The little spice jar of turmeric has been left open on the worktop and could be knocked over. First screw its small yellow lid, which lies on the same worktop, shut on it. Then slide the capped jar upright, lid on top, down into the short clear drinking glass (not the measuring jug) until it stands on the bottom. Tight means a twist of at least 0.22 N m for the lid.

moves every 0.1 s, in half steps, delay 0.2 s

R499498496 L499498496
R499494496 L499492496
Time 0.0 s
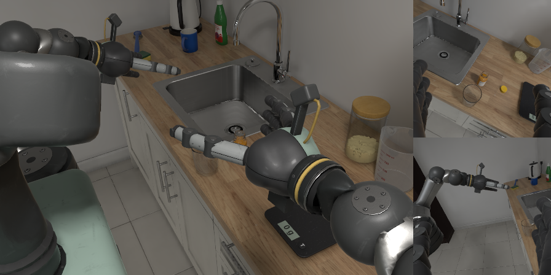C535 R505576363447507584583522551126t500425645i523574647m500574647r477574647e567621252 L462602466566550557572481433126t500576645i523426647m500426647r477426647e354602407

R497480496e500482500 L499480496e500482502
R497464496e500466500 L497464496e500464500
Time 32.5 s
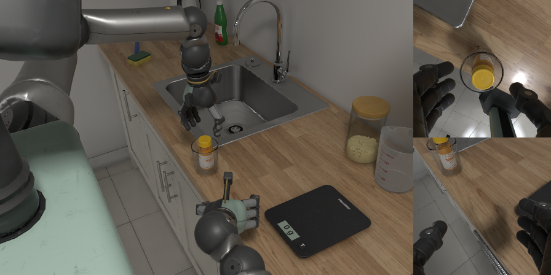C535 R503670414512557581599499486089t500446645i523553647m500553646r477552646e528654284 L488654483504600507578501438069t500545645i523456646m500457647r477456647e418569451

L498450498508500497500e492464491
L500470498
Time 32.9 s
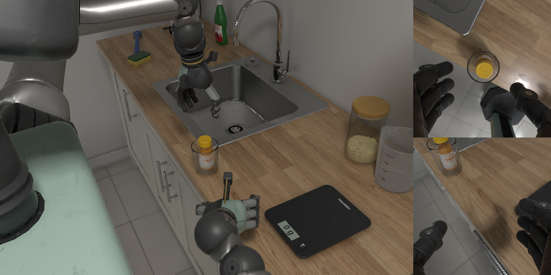C535 R503670414512557581599499486089t500446645i523553647m500553646r477552646e528654284 L488641483507599513578503438070t500545645i523456646m500457647r477456647e415564449

hold
hold
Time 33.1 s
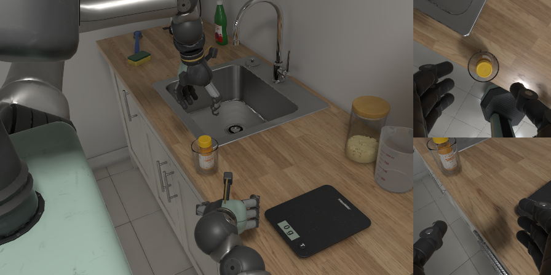C535 R503670414512557581599499486089t500446645i523553647m500553646r477552646e528654284 L488640483507599513578503438070t500545645i523456646m500457647r477456647e415564449

hold
hold
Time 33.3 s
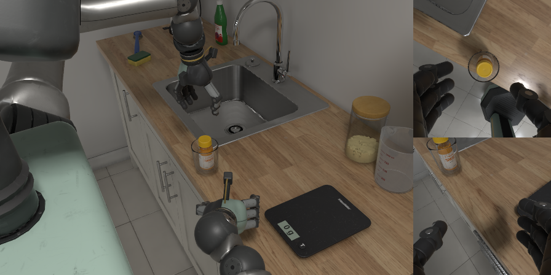C535 R503670414512557581599499486089t500446645i523553647m500553646r477552646e528654284 L488641483507599513578503438070t500545645i523456646m500457647r477456647e415564449

hold
hold
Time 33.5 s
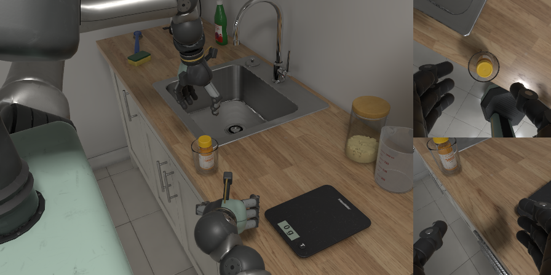C535 R503670414512557581599499486089t500446645i523553647m500553646r477552646e528654284 L488641483507599513578503438070t500545645i523456646m500457647r477456647e415564449

hold
hold
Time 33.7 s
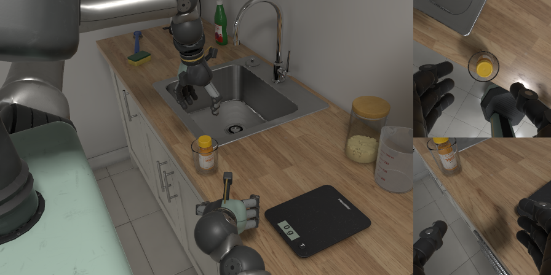C535 R503670414512557581599499486089t500446645i523553647m500553646r477552646e528654284 L488641483507599513578503438070t500545645i523456646m500457647r477456647e415564449

hold
hold
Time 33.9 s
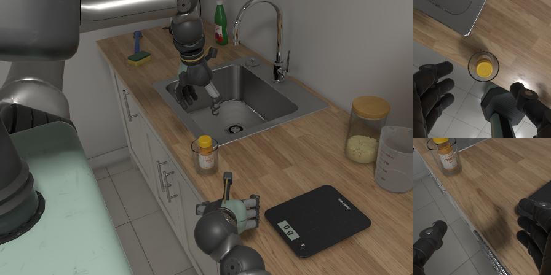C535 R503670414512557581599499486089t500446645i523553647m500553646r477552646e528654284 L488641483507599513578503438070t500545645i523456646m500457647r477456647e415564449

done
